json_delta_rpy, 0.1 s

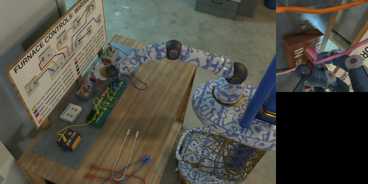R 807 141 905, 68 -30 -67, 62 -27 74, 14, tips 0 29 102, 5 -2 140, -10 0 144. Base. Camera 132 1041 2071, 26 -58 -77, -91 -41 1

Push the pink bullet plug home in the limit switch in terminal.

{"arm": {"grip": 0.09, "index": {"index_x": 16.1, "index_y": 4.2, "index_z": 7.8}, "middle": {"middle_x": -15.5, "middle_y": 4.4, "middle_z": 6.1}}}
